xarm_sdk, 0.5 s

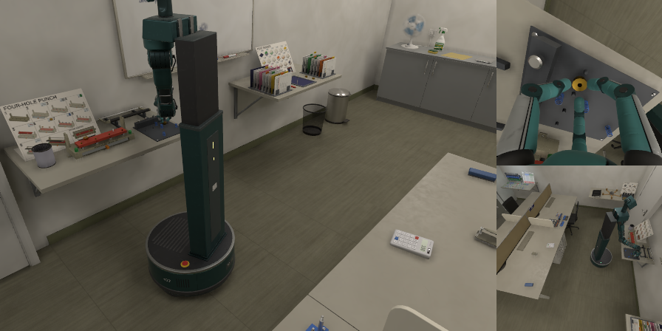R 379 -369 36, 0 0 -100, -91 42 0, 31, tips 0 -24 152, 20 12 152, -20 12 152. Base. Camera -908 1329 950, 32 -79 -52, -92 -39 2
arm.set_servo_cartesian([378.5, -368.9, 36.0, -179.9, -0.2, -114.7])
arm.set_gripper_position(176)
arm.move_thumb(0.0, -24.0, 152.3)
arm.move_index(20.2, 11.7, 152.1)
arm.move_middle(-20.3, 11.7, 152.3)
base.move(0.0, 0.0, 0.0)

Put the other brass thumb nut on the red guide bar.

arm.set_servo_cartesian([378.7, -369.3, 17.8, -179.8, -0.2, -114.7])
arm.set_gripper_position(177)
arm.move_thumb(0.0, -23.0, 152.3)
arm.move_index(19.2, 11.5, 152.2)
arm.move_middle(-19.4, 11.3, 152.4)
